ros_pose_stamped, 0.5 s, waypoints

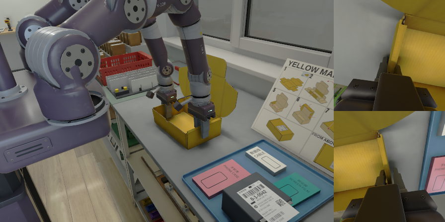R 472 -106 830, 0 -6 -100, -1 -100 6, 24. L 475 138 802, 1 6 -100, -2 -100 -6, 15. Base. Camera -6 -657 1323, 46 75 -48, 84 -55 -6
right_pose: {position: {x: 0.4718, y: -0.1058, z: 0.8297}, orientation: {x: 1.000, y: -0.004, z: 0.002, w: 0.030}}
right_gripper: {position: 0.0241}
left_pose: {position: {x: 0.4750, y: 0.1384, z: 0.8018}, orientation: {x: -1.000, y: 0.008, z: -0.005, w: 0.029}}
left_gripper: {position: 0.0152}
base: {forward: 0.0000, left: 0.0000, turn_left: 0.000}

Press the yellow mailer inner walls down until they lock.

right_pose: {position: {x: 0.4716, y: -0.1053, z: 0.8488}, orientation: {x: 1.000, y: -0.003, z: -0.002, w: 0.025}}
right_gripper: {position: 0.0237}
left_pose: {position: {x: 0.4740, y: 0.1387, z: 0.8001}, orientation: {x: -0.999, y: 0.009, z: -0.003, w: 0.033}}
left_gripper: {position: 0.0113}
base: {forward: -0.0001, left: 0.0001, turn_left: 0.000}
